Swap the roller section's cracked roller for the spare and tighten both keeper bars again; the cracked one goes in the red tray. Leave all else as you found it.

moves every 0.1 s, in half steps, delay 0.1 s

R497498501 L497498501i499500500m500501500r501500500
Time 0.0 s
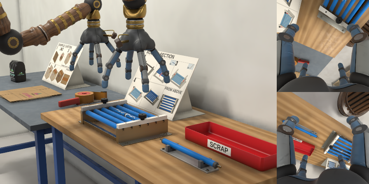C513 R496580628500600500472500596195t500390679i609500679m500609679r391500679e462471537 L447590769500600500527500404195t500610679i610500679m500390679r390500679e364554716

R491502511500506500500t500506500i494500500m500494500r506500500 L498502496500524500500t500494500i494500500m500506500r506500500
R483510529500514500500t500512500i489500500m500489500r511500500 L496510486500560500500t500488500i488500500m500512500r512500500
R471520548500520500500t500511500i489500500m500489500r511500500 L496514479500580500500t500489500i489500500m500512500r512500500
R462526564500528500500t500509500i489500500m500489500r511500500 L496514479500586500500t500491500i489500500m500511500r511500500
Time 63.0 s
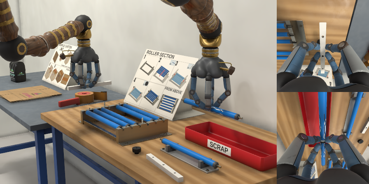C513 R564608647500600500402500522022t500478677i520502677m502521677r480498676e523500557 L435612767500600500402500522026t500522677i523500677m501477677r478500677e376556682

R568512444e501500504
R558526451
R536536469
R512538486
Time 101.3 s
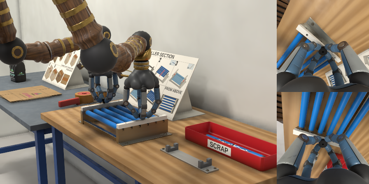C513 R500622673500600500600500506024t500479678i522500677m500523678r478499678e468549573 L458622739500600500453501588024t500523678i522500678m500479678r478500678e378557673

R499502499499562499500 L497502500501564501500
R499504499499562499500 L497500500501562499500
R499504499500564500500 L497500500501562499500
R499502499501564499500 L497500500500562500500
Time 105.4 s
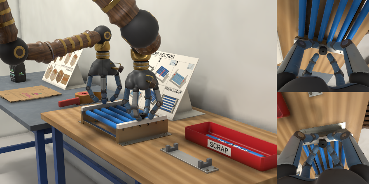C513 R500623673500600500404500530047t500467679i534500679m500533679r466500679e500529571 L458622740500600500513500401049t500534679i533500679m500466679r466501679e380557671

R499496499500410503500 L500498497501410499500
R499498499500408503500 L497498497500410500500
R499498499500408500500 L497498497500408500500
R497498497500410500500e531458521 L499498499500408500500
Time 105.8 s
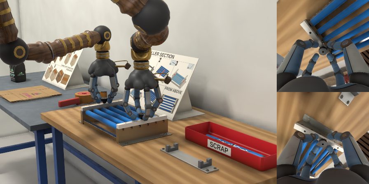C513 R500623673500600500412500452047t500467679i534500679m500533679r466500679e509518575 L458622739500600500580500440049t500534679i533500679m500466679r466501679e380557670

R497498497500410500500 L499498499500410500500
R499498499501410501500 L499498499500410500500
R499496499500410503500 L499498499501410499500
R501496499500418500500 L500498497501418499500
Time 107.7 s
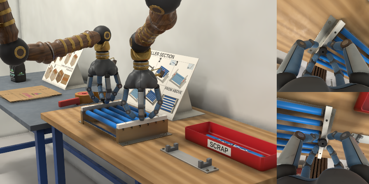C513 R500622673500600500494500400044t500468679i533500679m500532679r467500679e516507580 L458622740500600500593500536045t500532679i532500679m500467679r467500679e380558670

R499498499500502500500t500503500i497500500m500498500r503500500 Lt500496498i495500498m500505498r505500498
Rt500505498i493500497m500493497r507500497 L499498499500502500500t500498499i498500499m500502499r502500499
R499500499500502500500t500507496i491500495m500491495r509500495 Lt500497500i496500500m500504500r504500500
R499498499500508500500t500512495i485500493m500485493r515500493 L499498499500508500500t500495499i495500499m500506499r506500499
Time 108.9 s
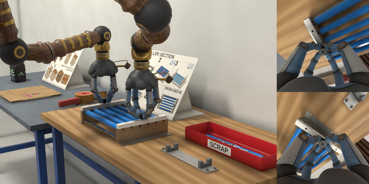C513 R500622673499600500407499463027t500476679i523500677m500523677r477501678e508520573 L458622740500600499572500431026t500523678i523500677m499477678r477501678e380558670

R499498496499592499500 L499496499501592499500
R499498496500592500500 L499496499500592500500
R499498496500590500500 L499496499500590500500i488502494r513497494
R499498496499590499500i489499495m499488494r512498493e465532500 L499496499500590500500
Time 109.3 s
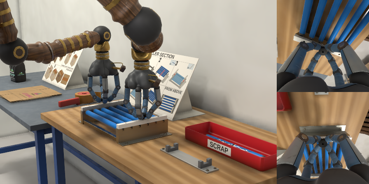C513 R500622673499600500406499533027t500477678i523501677m500523677r477501678e500528571 L458622740500600499510499400026t500523678i523500677m499477678r477501678e379558671

R497498497499592499500 L499496499500592500500
R497500497499592499500 L499496499501592499500
R497498497499590499500 L499496499501592499500
R497498497500590497500e463526505 L499496499501590501500
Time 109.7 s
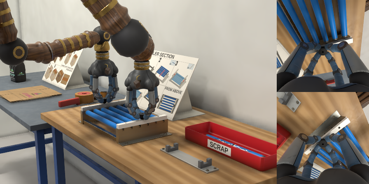C513 R500622673499600500458500591027t500477678i523501677m500523677r477501677e489538570 L458622740501600500435500424026t500523678i523500678m500477678r477501678e379558671

R499498496500592497500 L499496499501590501500
R499498496500592500500 L499496499500592500500
R499498496500592500500 L499496499500592500500
R497498497499590499500e466518510 L499496499501590499500i488503494r512497494
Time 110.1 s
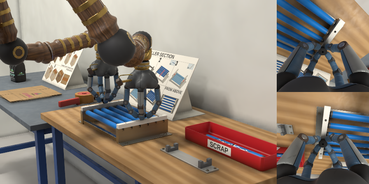C513 R500622673499600500519500598027t500477678i523501678m500523677r477501677e482543570 L458622740500600500403500475026t500523678i523500678m500477678r477501678e379558672

R497498497499590499500 L499496499501590499500
R497498497499592499500 L499496499500592500500
R497498497500592497500e470512512 L499496499500592500500
R497498497501590499500 L499496499500592500500
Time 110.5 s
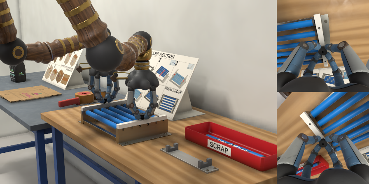C513 R500622673499600499578501562027t500477678i523501678m500523677r477501677e473547572 L458622740500600499410500544026t500523678i523500678m501477678r477500678e378558672

R499498496500590500500 L499496499501590499500
R497498497500590500500r511497495 L497496497501590499500
R497498497499592499500e483504511 L499496496501592501500
R497498497499592499500 L499496499501592501500
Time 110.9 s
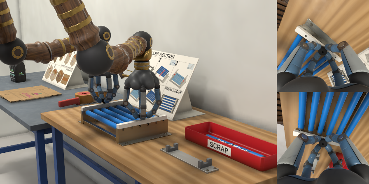C513 R500622673499600500600501496026t500477678i524500678m501523677r477500677e466550574 L458622740500600500461500592026t500523678i523500678m500477678r477500678e378558673

R497498497500590500500 L499496499500592500500
R497498497501590499500 L497496497501590499500
R497498497500590497500 L497496497501590499500
R499498499499592499500e493500510 L499496499500592500500
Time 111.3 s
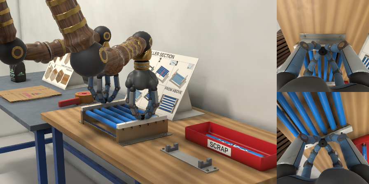C513 R500622673500600500573500432027t500476679i524500678m501522677r477500677e461552576 L458622740500600500530500595026t500523678i523500678m500477678r477500678e377557673

R499498499500580500500 L499496499500580500500
R499498499500544500500 L499496499500544500500
hold
hold
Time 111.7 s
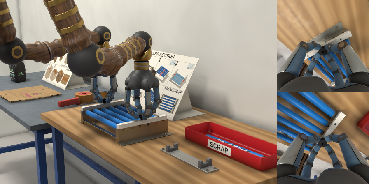C513 R500622673500600500534500406027t500476679i523500678m500522677r477499677e459552577 L458622740500600500570500572026t500523678i523500678m500477678r477500678e377557674

Rt500509495i490500495m500491495r510499495 Lt500493497i490502495m502511495r512498494
Rt500504498i495500498m500496498r505500498 L499496496t500497499i495501498m501505498r505499498
R497498500501496499500t500499500i501500500m500501500r499500500 Lt500501500i501500500m500499500r499500500
R497498500501488499500 L497496497500490500500
R499498499500458500500t500498500i502500500m500501500r498500500 L497496497500458500500t500501500i502500500m500498500r499500500
R499498499500424500500t500498500i502499500m500502500r498500500 L499498496500424500500t500502499m500498499r498500499
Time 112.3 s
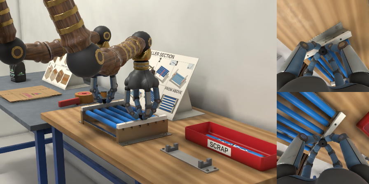C513 R500622673500600500538500408030t500474679i525500678m500524677r476499678e458552577 L458622740500600500567500574029t500524678i524501678m500475678r475500679e377557674

R499498499500410500500t500496500i504499500m500504500r496500500e527492497 L500498497500410500500t500503499i504500499m500496499r497500499
R499498499500408500500t500493500i507500501m500508501r493500501 L499498499500408500500t500508500i507500500m500493500r492500500
R501498499500408500500m500507501r493500501 L500498497500408500500i507500501m500493501
R499498499501408501500m500506501r495501501 L500498497500408500500t500505501i506499501
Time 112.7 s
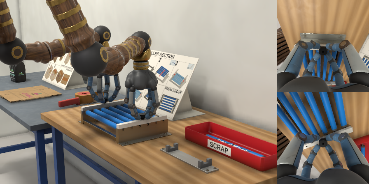C513 R500622673500600500586499449038t500470679i529500678m500527677r472499678e462551575 L458622740500600500510500600037t500528678i528501677m500472677r472500678e377558673

R500498497501410501500i502500500m500503501e531488495 L499498499500410500500
R499498499500410500500r498501500 L499498496500410500500
R500498497500408500500i501500500r499500500 L499498499500408500500
R497498497499408501500e537486495 L499498499500408500500
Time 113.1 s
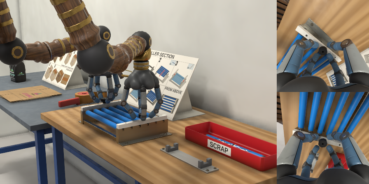C513 R500622673500600500599500517047t500466679i533500679m500533679r467500679e467550574 L458622739501600500442500582047t500533679i533500678m500467678r467500679e378557672

R500496497500410500500 L499498499499410501500
R500498497500410500500 L500498497499410501500
R500498497499408501500e544476497 L500498497500410500500
R499498499499408501500 L497498497500410500500
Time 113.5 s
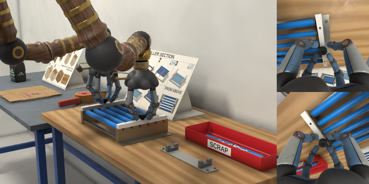C513 R500622673501600500563499577047t500466679i533500679m500533679r467500679e474547572 L458622739500600500403500525047t500533679i533500678m500467678r467500679e378558672

R499498499501410501500 L499498499500408500500
R497498497501410501500e545472499 L500498497500408500500
R500498497500410500500 L499498499500410500500
R500498497499410501500 L499498499500410500500
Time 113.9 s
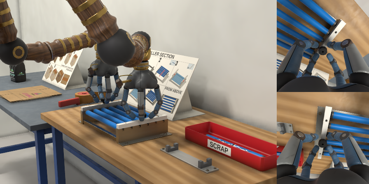C513 R500622673500600500497500600047t500466679i533500679m500533679r467500679e483542570 L458622739500600500411500455047t500533679i533500678m500467678r467500679e379557672

R499498499500410503500 L499498499500408500500
R499498499501408501500e548464504 L499498499500408500500
R499498499500408500500 L497498497500410500500
R500496497500410500500 L497498497500410500500
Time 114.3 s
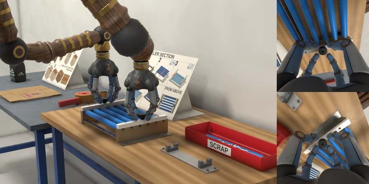C513 R500623673500600500433500574047t500466679i533500679m500533679r467500679e493535570 L458622739500600500462500408047t500533679i533500678m500467678r467500679e379557671

R497496497500410503500 L499498499501410499500
R499498499500408503500 L499498499501410499500
R499498499500408500500 L499498499500408500500
R499498499500410500500e538458517 L499498499500408500500
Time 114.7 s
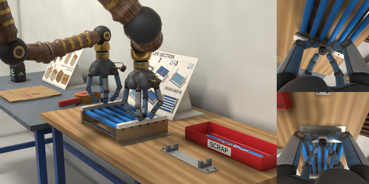C513 R500623673500600500400500503047t500466679i533500679m500533679r467500679e503525572 L458622739500600500539500408047t500533679i533500678m500467678r467500679e380557671

R499498499501410501500 L500498497500410500500
R499496499501410501500 L499498499500410500500
R497496497500410500500 L499498499500410500500
R499498499500408500500 L497498497500408500500
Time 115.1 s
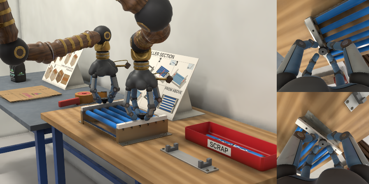C513 R500622673500600500417500445047t500466679i533500679m500533679r467500679e509518574 L459622739500600500585500448047t500533679i533500678m500467678r467500679e380558670

R499498499500408500500 L497498497500408500500
R499498499500410500500e522458523 L499498499500410500500e501498507
R500498497499418501500 L499498499501418499500
R500498497499452501500 L497498500501452499500
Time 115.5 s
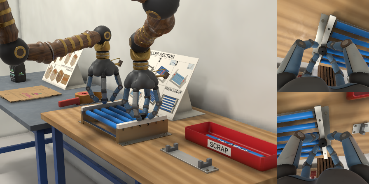C513 R500622673501600500473500404047t500466679i533500679m500533679r467500679e514509579 L459622739500600500599500516047t500533679i533500678m500467678r467500679e380557670

L499498499500486500500
R499498499501500501500
hold
hold
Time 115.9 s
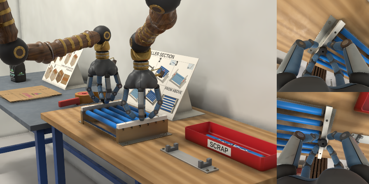C513 R500622673500600500494500400047t500466679i533500679m500533679r467500679e516507580 L458622739500600500593500537047t500533679i533500678m500467678r467500679e380558670

Rt500504500i497500500m500497500r503500500 Lt500497500i498500500m500502500r503500500
R499498499500502500500t500509500i491500500m500491500r508500500 L499500499500502500500t500492500i492500500m500508500r508500500
Rt500504500i497500500m500497500r503500500 Lt500489500i489500500m500511500r511500500
R497498497500502500500t500504498i493500497m500493497r506500497 L499498499500502500500t500499499i498500499m500502499r502500499
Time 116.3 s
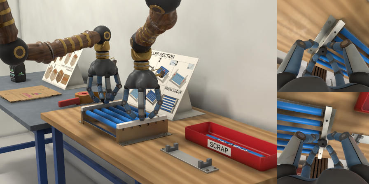C513 R500622673500600500494500400041t500470679i531500679m500531679r469500679e516507580 L458622739500600500593500536042t500530679i532500679m500469679r469500679e380557670

Rt500502500i498500500m500498500r502500500 Lt500496498i493500497m500507497r508500497
R500498497500508500500t500504501i496500501m500496501r503500501 L499498496500508500500t500497500i497500500m500503500r503500500
R500498497500542500500t500503501 L499498496500542500500t500497500i497500500m500503500r503500500
R499498499501578499500t500503500i496500500m500496500r504500500 L499498499500578500500t500496498i493500497m500507497r507500497
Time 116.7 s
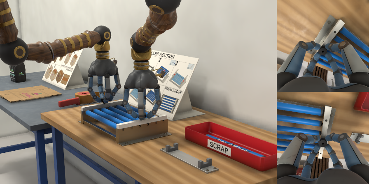C513 R500622673499600500490500400031t500475679i526500679m500526679r473500678e516507580 L458622739500600500594500533028t500524678i524500677m500476677r477500678e380557670

R497498497501592499500t500503498i497500498m500497498r503500498 L499500499500592500500t500492495i487501493m500513493r512500493
R497500497499592499500t500506497i491500495m499491495r508500496 L499500499501592499500
R499500499499592499500t500510494i487501492m499486492r512500493e475534494 L499498499501592499500i489501494r511499494
R499498499500592500500t500511495i486501493r513500494 L499498499500592500500m500511494
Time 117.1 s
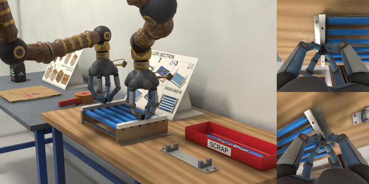C513 R500622673500600500426500433027t500477679i523500678m500523678r476500678e510517575 L458622739500600500592500461026t500523677i523500677m500478677r478500677e379558671

R499498499500590500500t500510495i487500494m500487493r512500494 L499498499500592500500
R497496497500590500500 L499498499500592500500
R497496497500592500500i488499494 L500498497500590500500
R499498499499592499500m501487493e466534496 L500498497500590500500
